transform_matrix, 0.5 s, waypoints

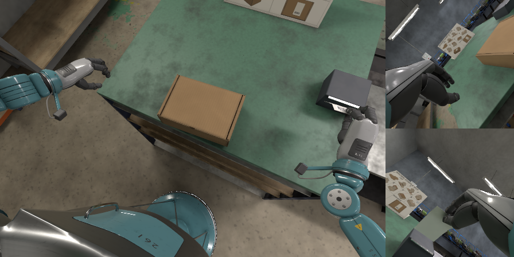R 559 -388 203, 85 -6 -53, 53 -4 85, 0, tips 16 41 123, 22 51 125, 4 52 125. L 462 313 168, 33 -4 -94, -89 32 -33, 26, tips 15 -26 124, 21 -67 125, 4 -67 125. Base. Camera 243 -131 707, 28 19 -94, 36 -93 -8
right matrix: 0.074 0.528 0.846 0.559 0.997 -0.044 -0.060 -0.388 0.005 0.848 -0.529 0.203; gripper: 0.000; thumb: 0.016 0.041 0.123; index: 0.022 0.051 0.125; middle: 0.004 0.052 0.125
left matrix: -0.312 -0.890 0.334 0.462 -0.947 0.319 -0.035 0.313 -0.075 -0.327 -0.942 0.168; gripper: 0.026; thumb: 0.015 -0.026 0.124; index: 0.021 -0.067 0.125; middle: 0.004 -0.067 0.125
base: 0.000 0.000 0.000

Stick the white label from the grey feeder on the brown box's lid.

right matrix: 0.054 0.529 0.847 0.531 0.999 -0.033 -0.043 -0.280 0.006 0.848 -0.530 0.198; thumb: 0.017 0.056 0.118; index: 0.020 0.040 0.120; middle: 0.004 0.046 0.122
left matrix: -0.574 -0.790 0.214 0.478 -0.814 0.578 -0.047 0.257 -0.086 -0.201 -0.976 0.169
